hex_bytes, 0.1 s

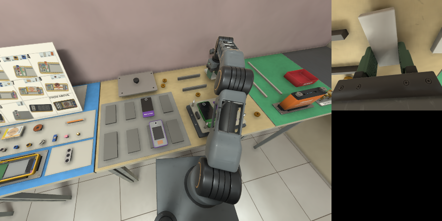R 294 519 648, 0 100 0, 95 0 31, 42. Base. Head -4 54. Camera 548, 0 81 58, 100 0 0

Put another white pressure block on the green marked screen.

7107607B9800800800A05800800800800800
